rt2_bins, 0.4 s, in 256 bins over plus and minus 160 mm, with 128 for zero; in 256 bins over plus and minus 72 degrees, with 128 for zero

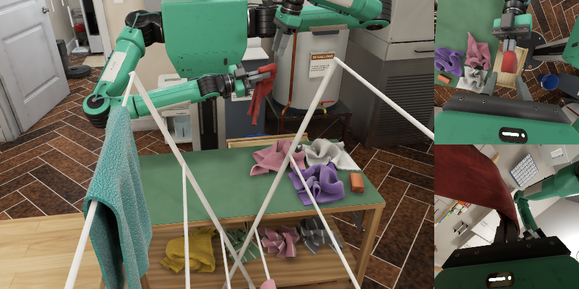R 364 189 1099, -10 99 14, -85 -16 50, 4. L 364 227 1181, -2 -25 -97, -100 -9 5, 41. Base. Camera 1498 -81 1531, -85 7 -53, 10 99 -4

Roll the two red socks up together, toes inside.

0 129 128 127 144 49 110 254 126 131 129 129 127 128 159 128 128 128
